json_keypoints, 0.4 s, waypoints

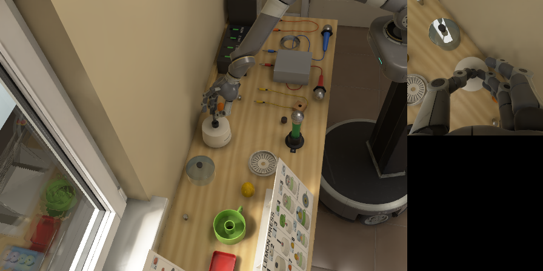R 803 44 180, 49 20 -85, 47 -88 7, 7, tips 0 -18 176, 30 29 178, 0 12 179, -30 29 178. Base. Camera 795 1153 1595, 4 -57 -82, -99 9 -11
{"arm": {"points": [744.0, 20.5, 282.1, 796.9, 55.7, 179.4, 809.5, 32.2, 181.3], "thumb": [0.0, -18.3, 176.1], "index": [30.3, 29.2, 178.3], "middle": [0.0, 11.8, 178.6], "ring": [-30.3, 29.4, 177.8]}, "base": [0.0, 0.0, 0.000]}

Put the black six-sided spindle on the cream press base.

{"arm": {"points": [743.8, 20.8, 271.8, 798.4, 53.0, 169.4, 807.8, 35.5, 170.9], "thumb": [0.0, -9.9, 173.3], "index": [30.3, 29.0, 177.8], "middle": [0.0, -1.8, 172.8], "ring": [-30.3, 29.9, 177.6]}}
